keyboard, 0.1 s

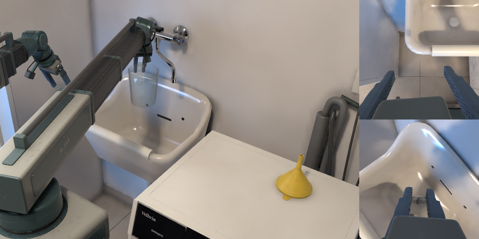R -135 734 1546, -11 91 41, 97 1 24, 22. L -407 734 1367, 20 91 37, 88 0 -47, 80. Camera 1718, 2 53 85, 100 -4 0

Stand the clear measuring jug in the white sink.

R> a1 w6 q1 x22
